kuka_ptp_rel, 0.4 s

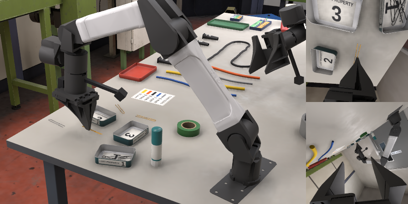R joints 23 -43 167 -12 45 5, 231 -94 946, 33 90 -27, -85 41 34, 75. L joints -13 41 70 65 92 -6, 464 406 880, 7 4 -100, -13 99 4, 0. Camera -267 1036 1413, 57 -70 -44, -77 -64 1

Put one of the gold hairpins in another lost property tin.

L: PTP_REL {A1 10.05, A2 -1.84, A3 -2.78, A4 -4.92, A5 5.65, A6 -0.34}
